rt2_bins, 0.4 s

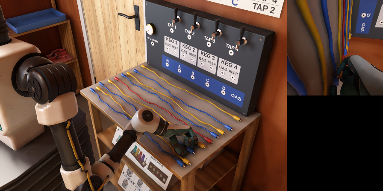R 350 -446 2, -19 -76 -62, 97 -24 0, 14, tips 16 26 107, 17 68 108, 6 43 74, -10 40 66, -22 39 60. Base. Camera -286 -721 754, 65 49 -58, 58 -81 -4

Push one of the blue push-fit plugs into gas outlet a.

0 128 128 148 135 126 128 218 129 128 128 128 128 128 128 128 128 128 128 128 128 128 128 128 128 128
